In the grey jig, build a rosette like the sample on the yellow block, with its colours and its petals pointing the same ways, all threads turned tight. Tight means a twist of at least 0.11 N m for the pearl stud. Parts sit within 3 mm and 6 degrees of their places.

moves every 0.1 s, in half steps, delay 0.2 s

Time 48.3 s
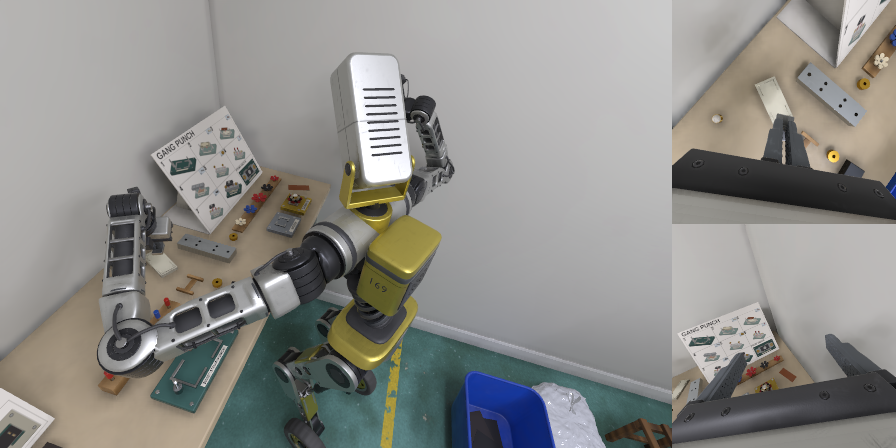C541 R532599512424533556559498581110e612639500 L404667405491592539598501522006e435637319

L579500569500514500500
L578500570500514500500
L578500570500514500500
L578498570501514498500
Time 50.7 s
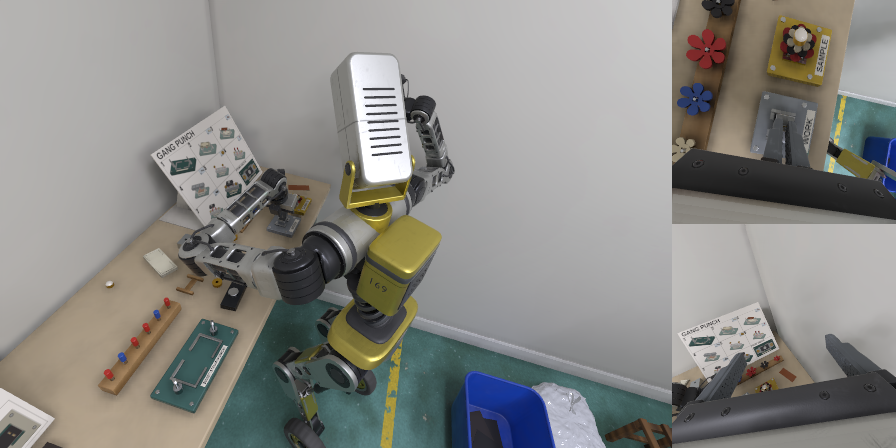C541 R532599512424533556559498581110e612639500 L478686470510592539597500475006e438653387

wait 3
L497502501500498500500
L496506499
L496508499500498500500
L498508499
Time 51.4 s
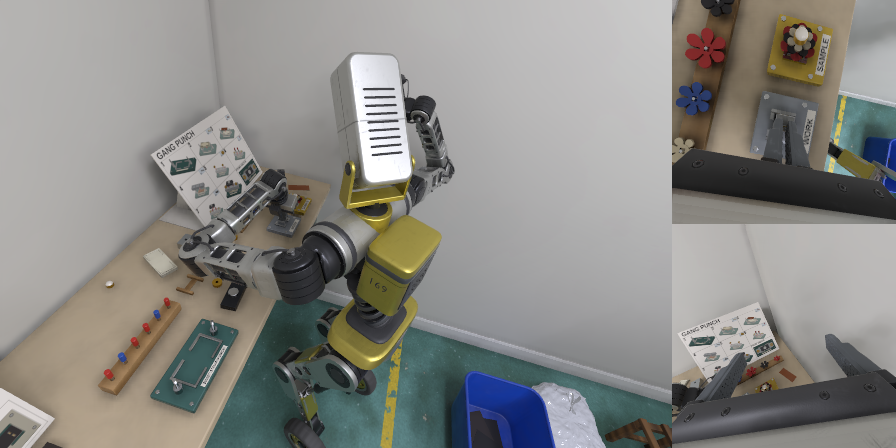C541 R532599512424533556559498581110e612639500 L477687470510592539597500476006e439653387

L500510500
L500510500
L500508500
hold
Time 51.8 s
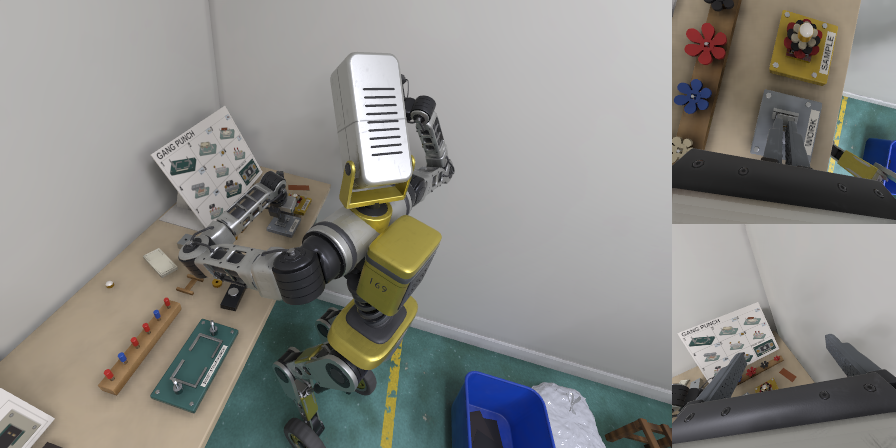C541 R532599512424533556559498581110e612639500 L477688470510592539597500477006e439654386

hold
L500500500500500500514
hold
hold
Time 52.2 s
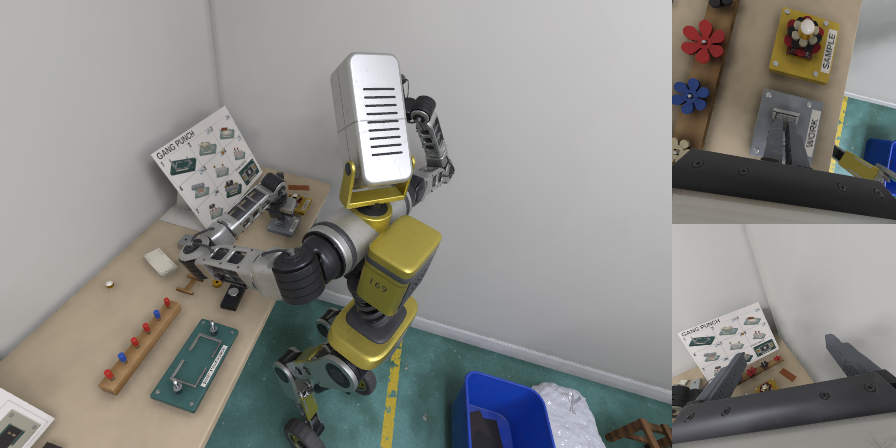C541 R532599512424533556559498581110e612639500 L477689470510592539597500477006e439655386

hold
hold
hold
R487514498499492504500 L500484500
R471532497498480511500 L500464500
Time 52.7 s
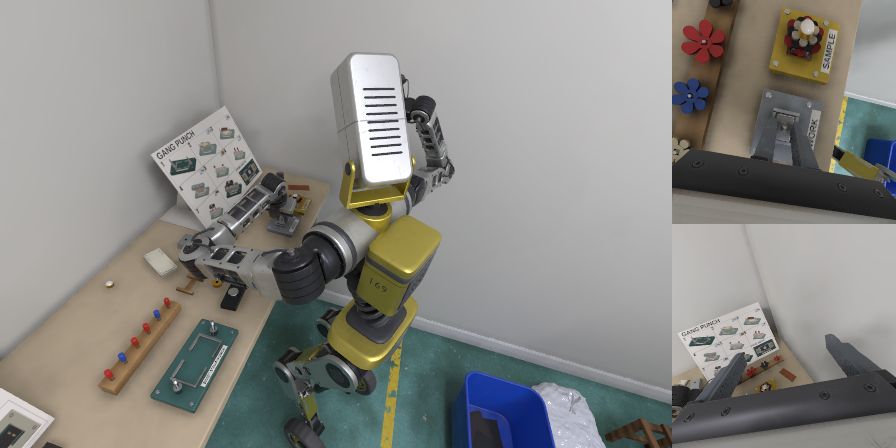C541 R532599512424533556559498581110e612639500 L477689470510592539597500477020e439655386

R453550498496470517500 L498446496500498500500
R440564497496462521500 L494436491
R434572495496458521500 L487440484500496500500
R432574494496458517496 L479450474500494500500
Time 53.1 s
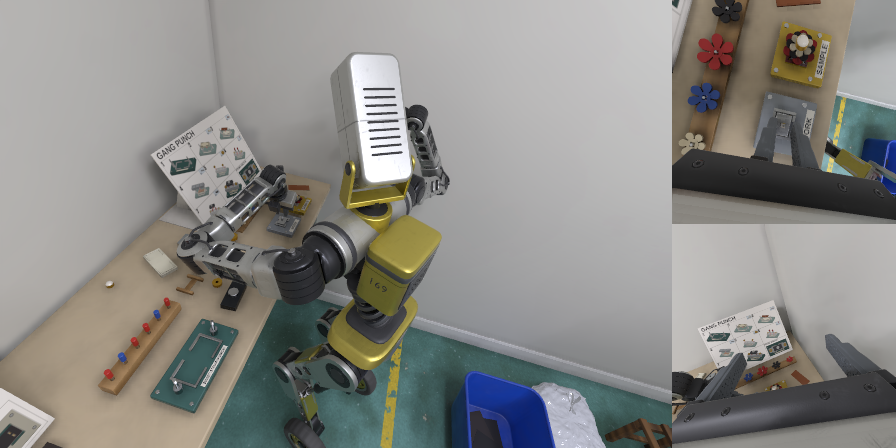C541 R524607511413526541544505590110e611651497 L476681469509591539597500478020e438651387

R431576493495462511500 L470464461500490500500
R429578492495468504492 L464474450500488500500
R428578489497476493500 L454484439500486500500
R428578489498482484492 L446492429500482500500
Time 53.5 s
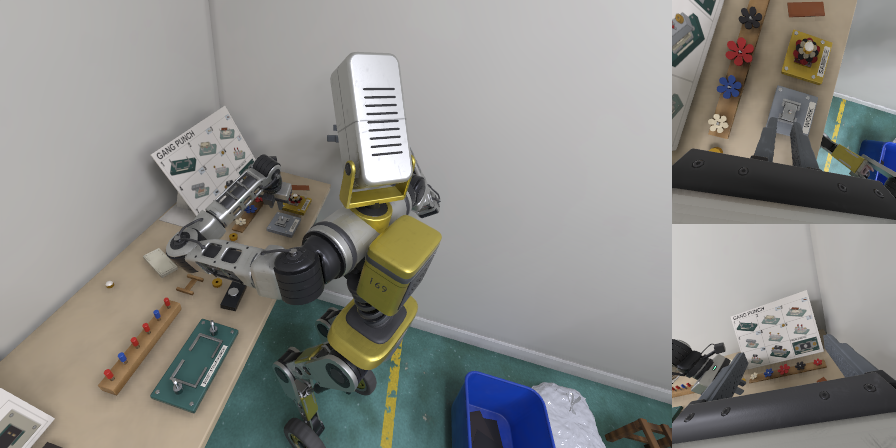C541 R509623510402517513515512598101e607669487 L471671462507591540599500483020e434646384

R427578488498488477500 L442496424502480501500
R428580486498494470491 L442496424502482501500
R432578487501498465500e465448561 L444496428500482500500
R436576489504500462491e431476555 L448498433498484499500
